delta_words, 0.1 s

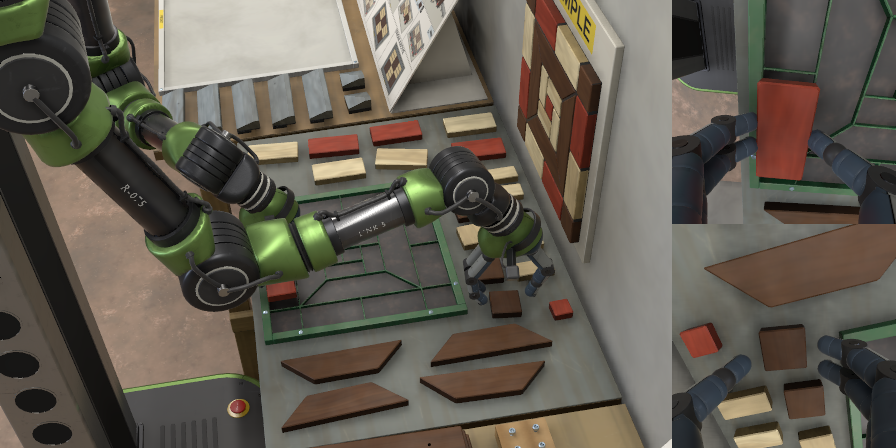R 175 1064 944, 0 100 0, -100 0 0, 56, tips 0 -37 145, 12 36 147, -12 36 147. L -171 1061 1004, 1 100 -9, 99 0 14, 40, tips 0 28 145, 12 -29 147, -12 -29 146. Base. Camera 1107, -5 69 72, 100 8 0

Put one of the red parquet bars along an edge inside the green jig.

R down 19 away 2 tipaway 0t500500500i500500500m500500500 L down 10 away 2 close 15t500491498i500507498m500508498 B500500500
